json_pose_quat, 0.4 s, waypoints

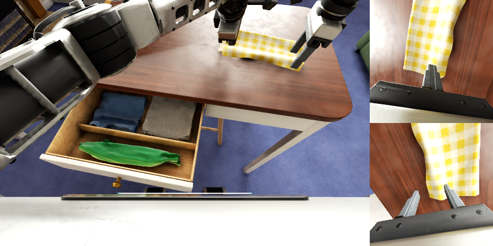R 512 -327 840, -1 7 -100, 96 -29 -3, 60. L 584 -149 838, 33 -27 -90, -88 26 -40, 0. Base. Head 0 62. Camera 104 0 1186, 47 0 -88, 0 -100 0
{"right": {"position": [0.512, -0.327, 0.840], "rotation": [0.031, -0.803, -0.595, -0.019], "gripper": 0.060}, "left": {"position": [0.584, -0.149, 0.838], "rotation": [0.057, -0.569, 0.792, -0.212], "gripper": 0.000}, "base": [0.000, 0.000, 0.000], "head": [0.000, 1.081]}

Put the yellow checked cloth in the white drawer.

{"right": {"position": [0.513, -0.328, 0.815]}, "left": {"position": [0.588, -0.151, 0.816], "rotation": [0.077, -0.563, 0.789, -0.232]}, "head": [0.000, 1.080]}
